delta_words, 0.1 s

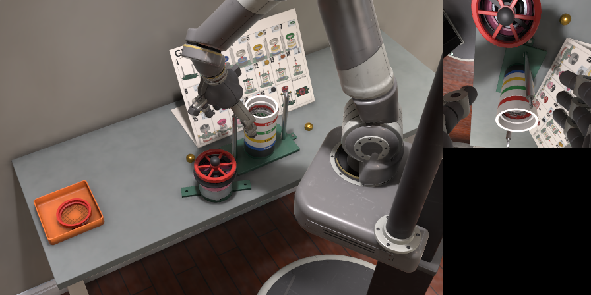R 10 1025 1071, 23 95 19, -65 0 76, 112, tips 0 -69 176, 30 66 178, 0 67 178, -30 66 178. Base. Camera 1235, -1 73 68, 100 2 0

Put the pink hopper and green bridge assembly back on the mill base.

R left 41 down 20 near 37 tipaway 6 cw 4 tipright 7 open 1t500499500i500500500m500500500r500500500 B500500500
